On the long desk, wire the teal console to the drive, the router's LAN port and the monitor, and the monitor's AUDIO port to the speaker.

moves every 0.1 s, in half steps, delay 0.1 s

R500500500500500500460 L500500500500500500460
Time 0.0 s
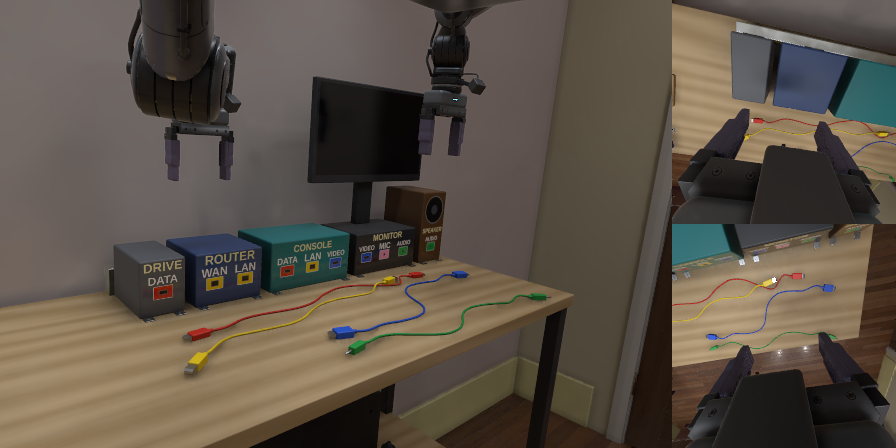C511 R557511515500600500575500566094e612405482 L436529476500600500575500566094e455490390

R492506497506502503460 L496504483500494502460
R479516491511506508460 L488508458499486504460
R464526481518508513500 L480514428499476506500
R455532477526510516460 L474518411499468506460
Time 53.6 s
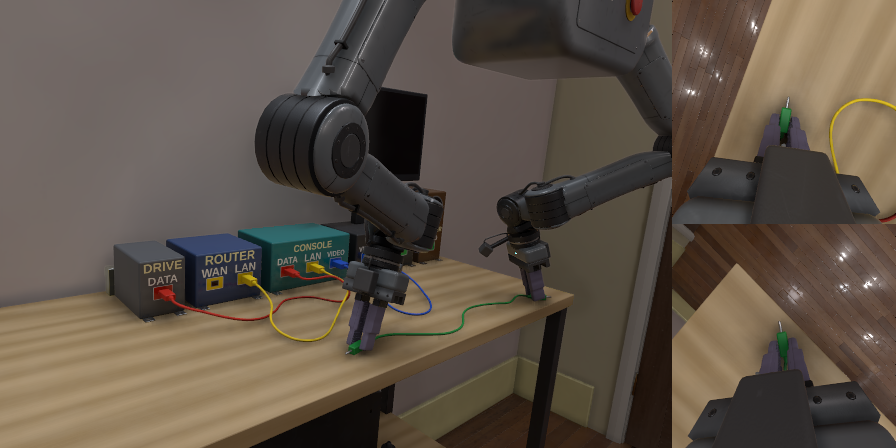C511 R620589512534594504512500401013e672500487 L514589432480594472419500559013e494506375

hold
Le508498487
hold
R500494500500496500500 L500496500500504500500e499496490
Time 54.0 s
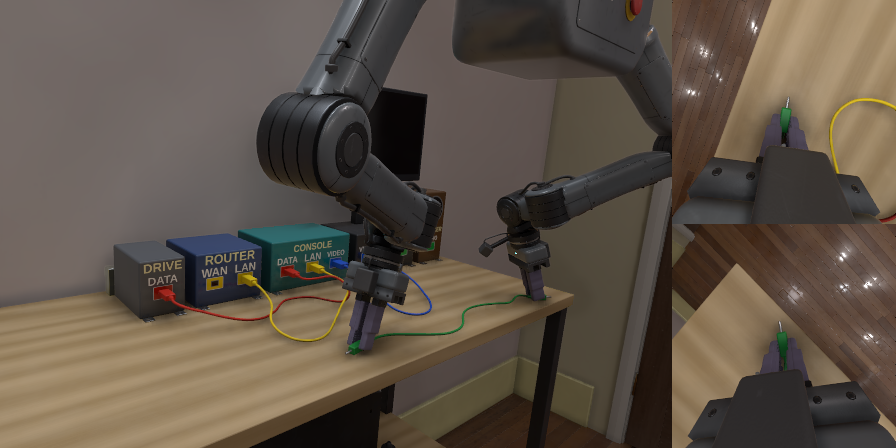C511 R620589512534594504512500401012e672500487 L514589432480594472419500559012e495506374

R497480504500488500500 L501482504500510500500
R493470507500480500500 L503470510500516500500
R490470513500470500500 L501470518500522500500
R490474513500466500500 L504474525500526498500
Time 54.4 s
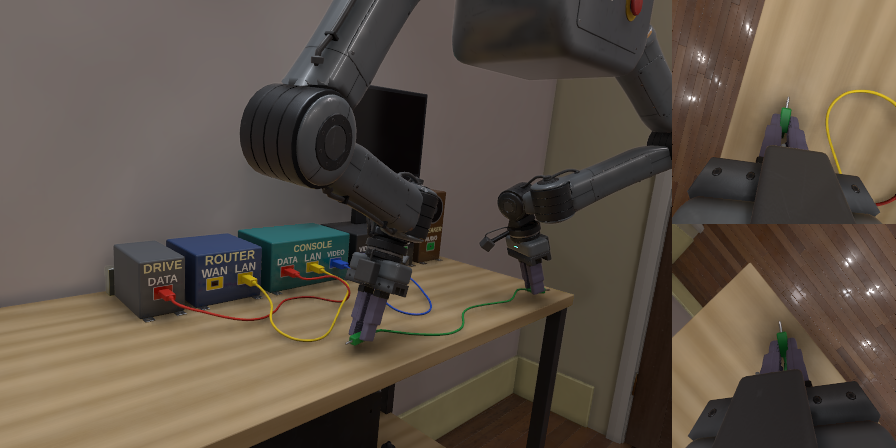C511 R619584513533594508524500403012e675497496 L515584434477594474425500566012e490504374

R488476514500464500500 L508476529500530498500
R483476518500462500500 L509478536500532500500
R478478523498462500500 L510478546500532500500
R478482525498462500500 L515480553500532500500
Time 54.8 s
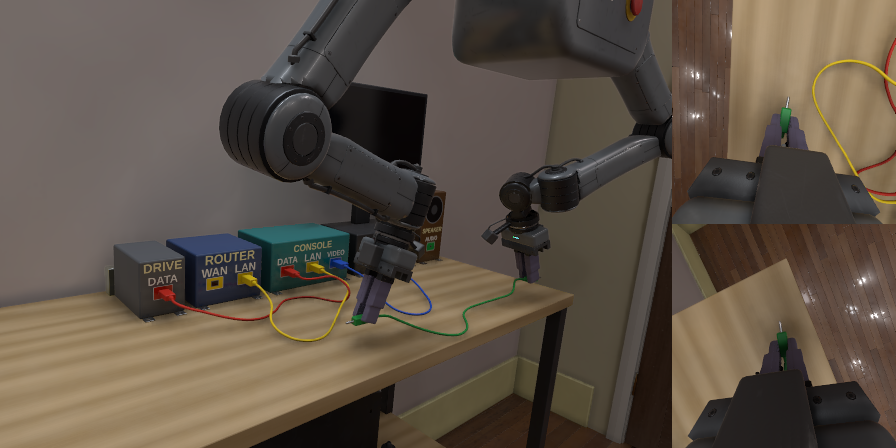C511 R616579517530594518550500414012e676492513 L516579441472594480443500582012e484503381

R476486523500462500500 L520484555500532500500
R472486528500462500500 L521486564500532500500
R467486534500462502500 L520488572500532500500
R467490532500464502500 L522490574498532500500
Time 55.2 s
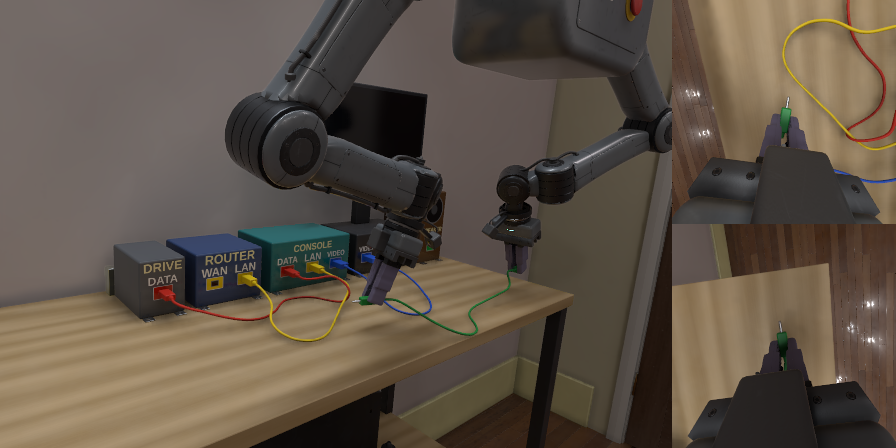C511 R610575523524594525573500432012e675489521 L520575454468594488465500593012e483506391

R467492534500464500500 L525492578500530498500
R464492537500462500500 L528492583500530498500
R462494537500462500500 L528494587500532500500
R462496539500462500500 L530496589502532500500
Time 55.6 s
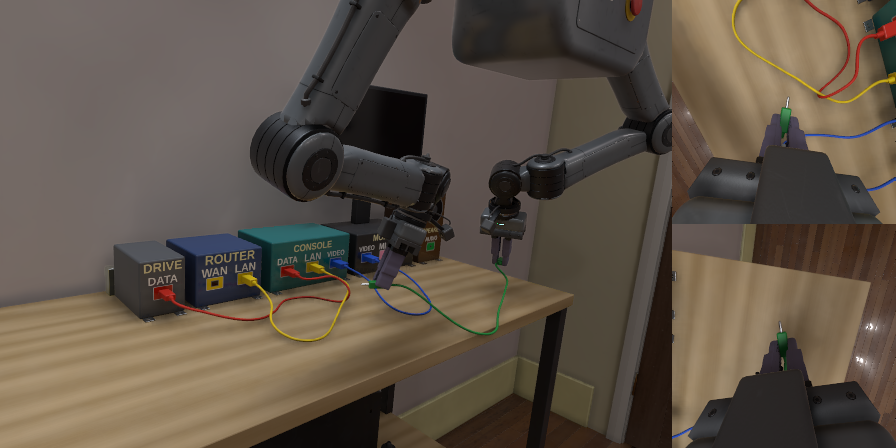C511 R603574530515594530590500456012e675490521 L526574472466594495488501599012e488511403

R460498541500462500500 L530498589502532500500
R458500540500462502500 L529498591500532500500
R458500540502462502500 L529500591500530498500
R460500541502462500500 L529500591500530498500
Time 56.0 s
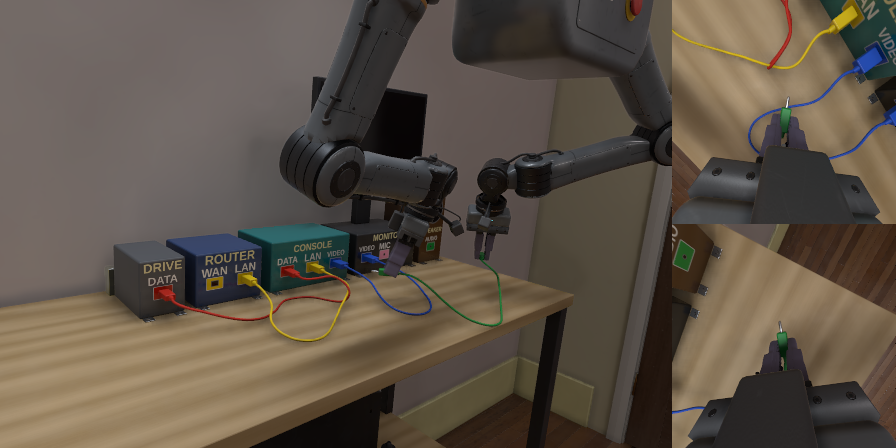C511 R593573539506594533599500483012e675495510 L533573492466594504512501599012e496514417

R458500542500462500500 L529502591502530500500
R458504540500462500500 L527504591502530500500
R460506537500462500500 L528506587500532500500
R462504539500462500500 L528504587500532498500
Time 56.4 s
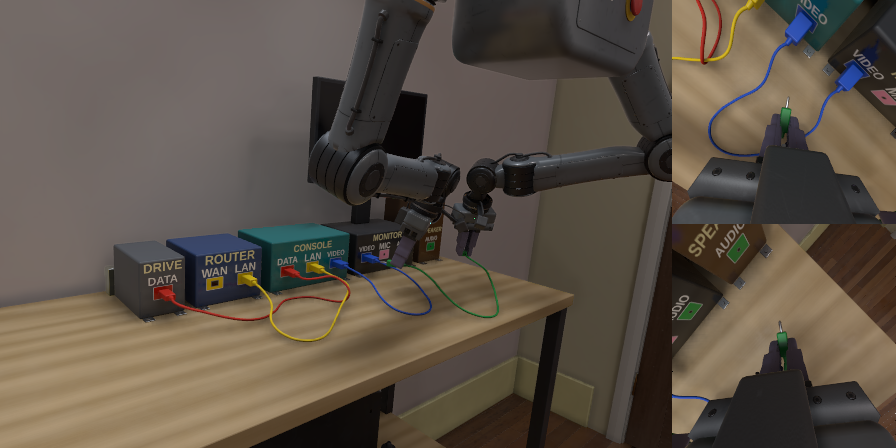C511 R584574548496594534599500513012e669502497 L539574512468594511535501594012e505515430

R462506537500462502500 L524506584502532498500
R461508533500462502500e456526486 L521508578502532500500
R465508529500462500500e458524500 L520508572500532500500
R469508532500464500500e457522502 L517508565500532498500
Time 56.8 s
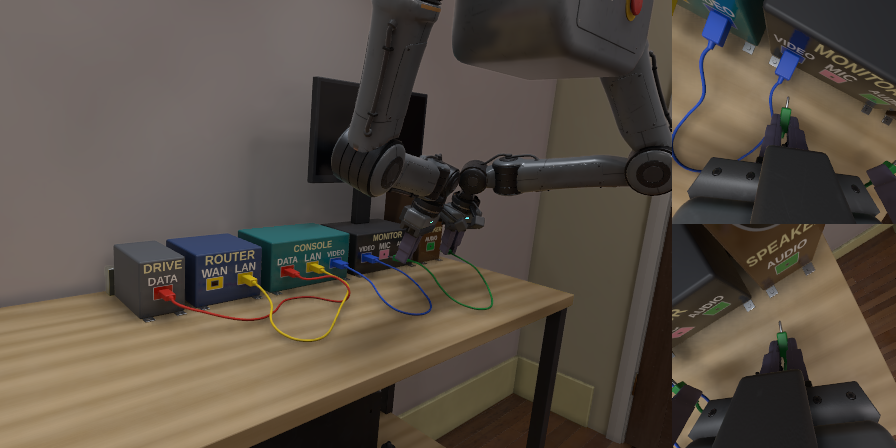C511 R576575556486594531591500541012e659509489 L544576530472594519557500582012e513513441

R470510524500466500500e459520502 L509510550502528500500
R475510519500468500500e468514512 L502510539502524500500
R479512519500476500500e475510519 L501512533500518500500
R485512518500486500500 L499510524500512500500
